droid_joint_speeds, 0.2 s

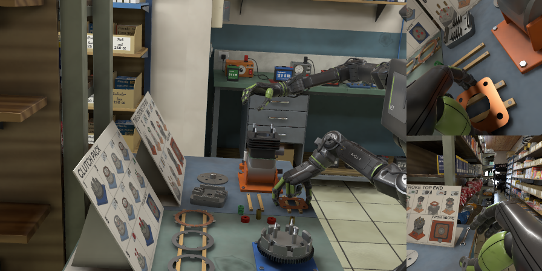R joints 57 84 -70 107 -165 0 -74, 539 -322 214, 48 62 -62, 86 -17 49, 47, tips 15 16 124, 21 78 126, 4 78 126, -13 78 122, -28 80 109. L joints 36 44 -58 121 19 -84 67, 443 164 14, 1 0 -100, -100 -7 -1, 81, tips 15 1 124, 24 -95 126, 6 -96 125, -10 -40 62, -21 -39 56. Torso joints 464. Base. Camera 733 1591 611, 0 -96 -27, -100 -1 5

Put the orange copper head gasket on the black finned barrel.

[0.00, 0.00, 0.00, 0.00, 0.00, 0.00, 0.00, 0.51, 0.000, 0.000, 0.000, 0.000, 0.000, 0.000, 0.000, 0.000, 0.000, 0.000, 0.000, 0.000, 0.000, 0.000, 0.000, 0.00, 0.00, 0.00, 0.00, 0.00, 0.00, 0.00, 0.31, 0.000, 0.000, 0.000, 0.000, 0.000, 0.000, 0.000, 0.000, 0.000, 0.000, 0.000, -0.007, 0.000, -0.005, -0.009, 0.000, 0.000, 0.000, 0.00]
